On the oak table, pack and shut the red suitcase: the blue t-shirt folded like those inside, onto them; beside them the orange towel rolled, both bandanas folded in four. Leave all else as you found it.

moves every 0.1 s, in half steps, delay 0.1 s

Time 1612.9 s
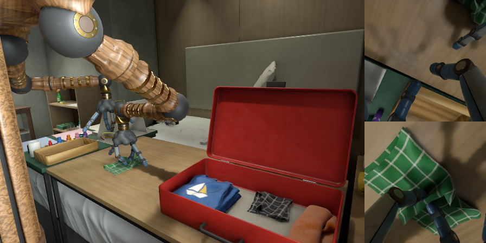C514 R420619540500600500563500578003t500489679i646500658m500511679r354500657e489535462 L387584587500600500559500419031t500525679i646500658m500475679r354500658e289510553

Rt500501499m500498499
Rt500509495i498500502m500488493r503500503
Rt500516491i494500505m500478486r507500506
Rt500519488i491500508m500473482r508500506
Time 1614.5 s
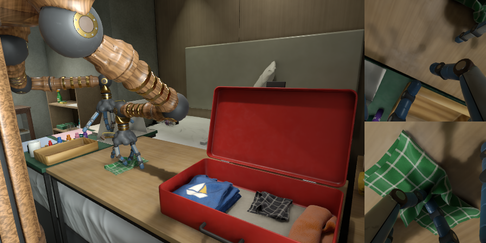C514 R419619540500600500563500578000t500491679i625500673m500510678r384500677e488535462 L387584587500600500559500419031t500525679i646500658m500475679r354500658e289510553

Ri498500501
Ri497500502
Ri496500502
R500504496i498500501
hold
Ri499500500
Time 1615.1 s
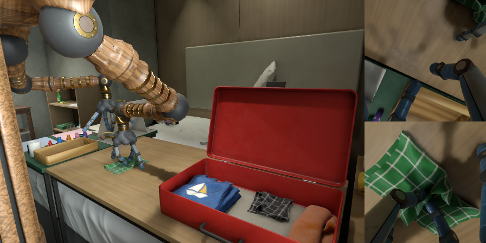C514 R419619540500600500563500578000t500491679i620500675m500510678r384500677e489535462 L387584587500600500559500419031t500525679i646500658m500475679r354500658e289510553

R500502498
Ri498500501
Ri497500501
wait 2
R500494498i498500501
R500490498
R500480498
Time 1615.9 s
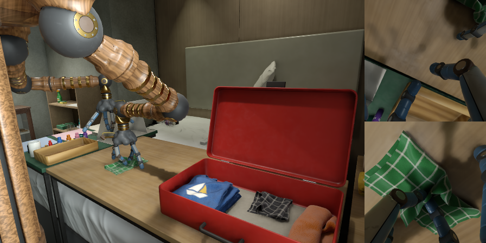C514 R419618540500600500563500578000t500490679i616500677m500510678r384500677e489535462 L387584587500600499559500419031t500525679i646500658m500475679r354500658e289511553

R500470496
R502462498
R500458498
R500458498e506480510
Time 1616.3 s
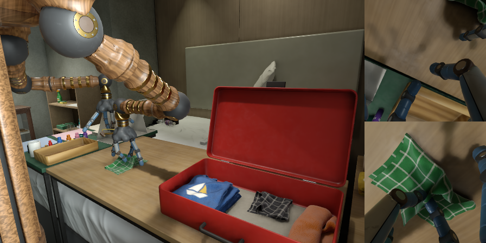C514 R420612540500600500563500578000t500490679i615500677m500510678r384500677e490533463 L387584587500600500559500419031t500525679i646500658m500475679r354500658e289510553

R498460496e506480510
R500458496e504482510
R500458498e504482508
R500458498e504480510
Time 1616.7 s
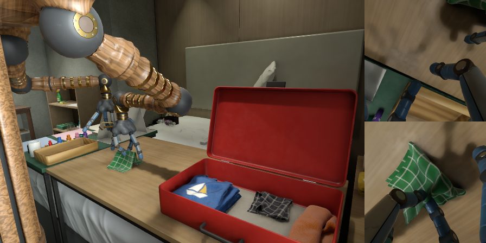C514 R420603540500600500563500578000t500490679i615500677m500510678r384500677e492529464 L387584587500600499559500419031t500525679i646500658m500475679r354500658e289510553

R500460498500500500500
R500458498
R500458498
R500458496
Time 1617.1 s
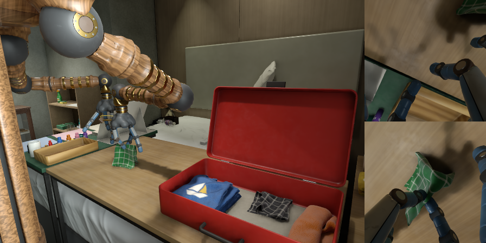C514 R420594540500600501563500578000t500490679i615500677m500510678r384500677e494525466 L387584587500600499559500419031t500525679i646500658m500475679r354500658e289510553

R500460496
R502460496
R506458494e506478508
R508460490e510476506
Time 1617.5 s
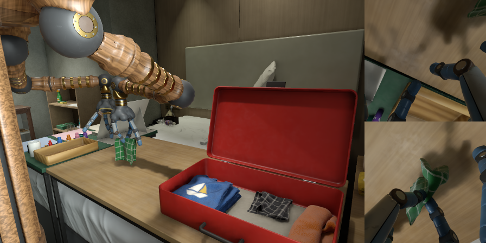C514 R420585540500600501563500578000t500490679i615500677m500510678r384500677e495522467 L387584587500600499559500419031t500525679i646500658m500475679r354500658e289510553

R509462488
R510464490
R508468490
R506476492
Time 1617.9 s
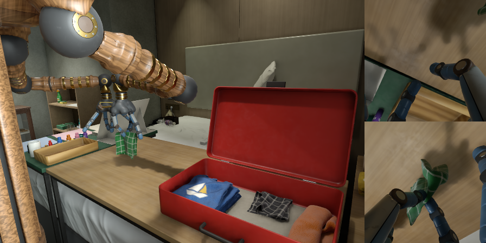C514 R422577538500600501563500578000t500490679i615500677m500510678r384500677e498518466 L387584587500600499559500419031t500525679i646500658m500475679r354500658e289511553

R504484494
hold
R500496496
hold
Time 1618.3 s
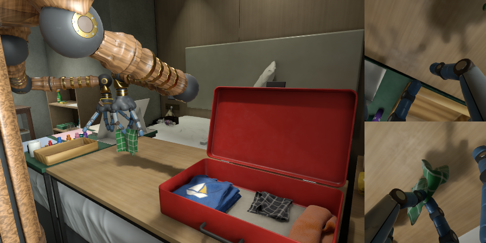C514 R423575537500600500563500578000t500490679i615500677m500510678r384500677e498518466 L387584587500600499559500419031t500525679i646500658m500475679r354500658e289511553

hold
hold
hold
hold
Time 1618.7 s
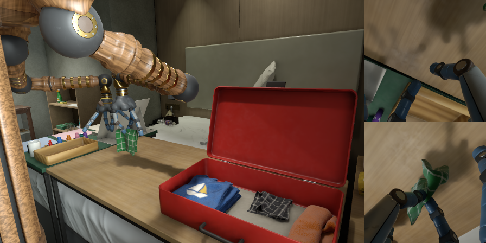C514 R423575537500600500563500578000t500490679i615500677m500510678r384500677e498518466 L387584587500600500559500419031t500525679i646500658m500475679r354500658e289511553

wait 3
R506494492
R515488485
R525482475
R535478470e533488479
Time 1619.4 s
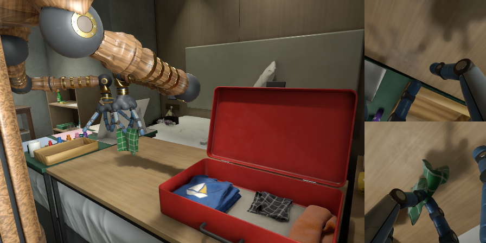C514 R426573535500600500563500578000t500490679i615500677m500510678r384500677e501518464 L387584587500600499559500419031t500525679i646500658m500475679r354500658e289511553

R540474464e547458480
R544472460e549456476
R546472458e544476468
R546476458e540486466
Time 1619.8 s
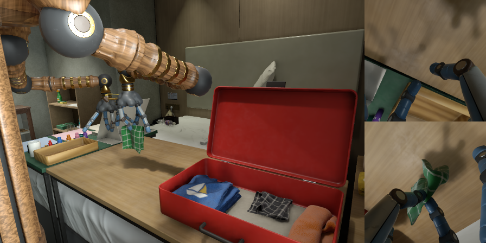C514 R435567527500600501563499578000t500490679i615500677m500510678r384500677e512511457 L387584587500600499559500419031t500525679i646500658m500475679r354500658e289510553

R548478458e546464466
R548480454e548456464
R548484452e542474458
R546490452498500500500
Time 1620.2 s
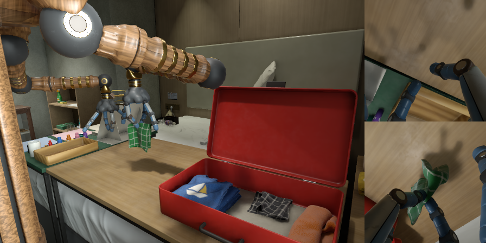C514 R445563517500600501563499578000t500490679i615500677m500510678r384500677e523505448 L387584587500600499559500419031t500525679i646500658m500475679r354500658e289511553

R548490454
R548492454
R548492454e532496447
R548494452e530494447
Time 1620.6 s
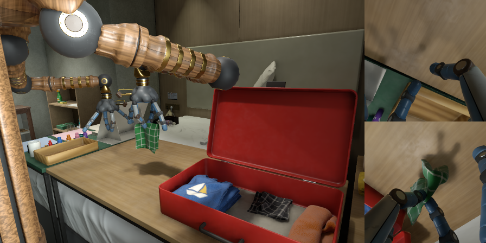C514 R456562508500600501563499578000t500490679i615500677m500510678r384500677e531505436 L387584587500600499559500419031t500525679i646500658m500475679r354500658e289510553

R548494452e529496445
R546494452e527498443
R546494452
R548494452e525494439
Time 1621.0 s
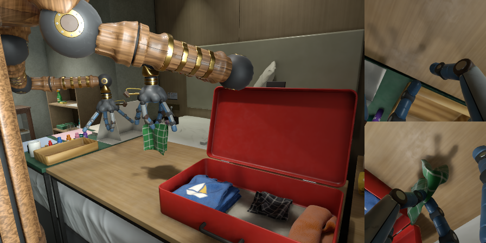C514 R467560498500600501563499578000t500490679i615500677m500510678r384500677e537504422 L387584587500600499559500419031t500525679i646500658m500475679r354500658e289510553

R546494452e531462439
R546496452e529452441
R546496450e523472435
R544496448e517492431
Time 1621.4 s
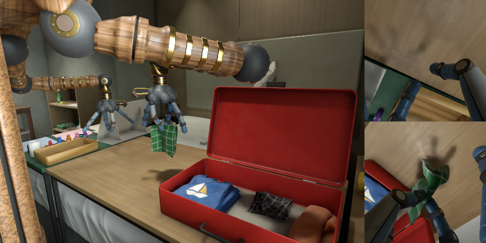C514 R477560488500600501563500578000t500490679i615500677m500510678r384500677e543497407 L387584587500600499559500419031t500525679i646500658m500475679r354500658e289511553

R544496448e513496431
R544496448
R542498448
R538500452
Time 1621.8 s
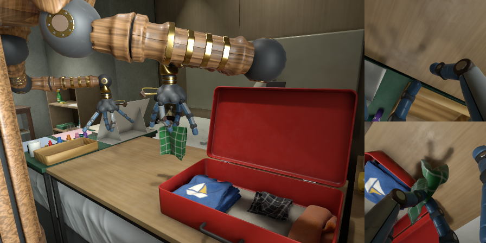C514 R487559477500600501563500578000t500490679i615500677m500510678r384500677e546497391 L387584587500600500559500419031t500525679i646500658m500475679r354500658e289511553

R523498469
hold
hold
R500500500
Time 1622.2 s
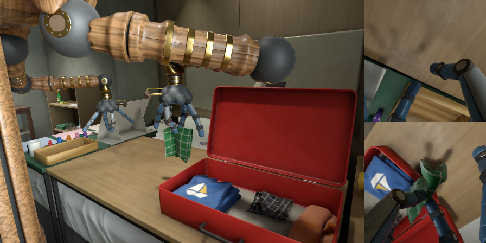C514 R490559473500600500563500578000t500490679i615500677m500510678r384500677e546497385 L387584587500600500559500419031t500525679i646500658m500475679r354500658e289511553

hold
hold
R511498480
R528498459e500494448
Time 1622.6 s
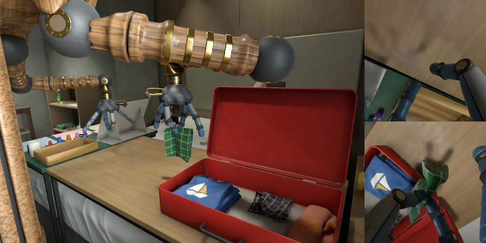C514 R491559472500600500563500578000t500490679i615500677m500510678r384500677e546497384 L387584587500600499559500419031t500525679i646500658m500475679r354500658e289511553

R537500446e499492428
R539500442
R539498442
R539498444
